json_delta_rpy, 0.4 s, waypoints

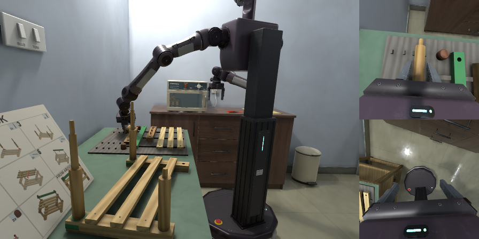R 375 -14 209, 0 0 -100, 0 -100 0, 110. L 326 663 24, 49 -19 -85, -36 -93 0, 41. Base. Camera -999 842 367, 91 -37 -21, -37 -93 3

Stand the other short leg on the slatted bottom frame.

{"right": {"position": {"x": 0.2, "y": 0.0, "z": 0.1}}, "left": {"position": {"x": -2.3, "y": -0.4, "z": 1.5}}}
